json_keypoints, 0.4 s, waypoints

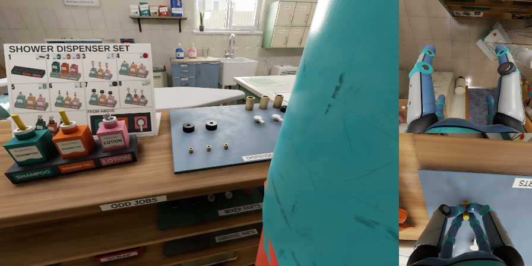R 47 -615 44, 0 -1 -100, 100 2 0, 6, tips 0 -9 123, 10 0 124, 0 10 123, -9 0 123. L 436 285 323, 0 0 -100, 0 -100 0, 126, tips 0 73 123, 73 0 123, 0 -73 123, -73 0 123. Base. Head -58 31. Camera 123 -77 280, 45 -73 -52, -85 -53 0
{"right": {"points": [47.5, -614.5, 163.5, 34.5, -615.4, 43.6, 60.2, -614.9, 43.5], "thumb": [0.0, -9.2, 122.8], "index": [10.2, 0.0, 123.6], "middle": [0.0, 9.9, 123.2], "ring": [-8.7, 0.0, 123.3]}, "left": {"points": [435.7, 285.0, 443.0, 435.5, 211.9, 323.0, 435.5, 358.0, 323.0], "thumb": [0.0, 72.7, 123.1], "index": [72.8, 0.0, 123.1], "middle": [0.0, -72.8, 123.1], "ring": [-72.8, 0.0, 123.1]}, "base": [0.0, 0.0, 0.000], "head": [-1.013, 0.541]}

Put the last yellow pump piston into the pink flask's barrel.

{"right": {"points": [91.2, -579.1, 205.2, 81.0, -580.0, 85.3, 101.0, -579.6, 85.2], "thumb": [0.0, -3.7, 119.9], "index": [0.0, 0.0, 118.2], "middle": [0.0, 1.2, 118.8], "ring": [0.5, 0.0, 118.2]}, "left": {"points": [435.7, 285.1, 443.0, 435.6, 212.1, 323.0, 435.5, 358.2, 323.0]}}
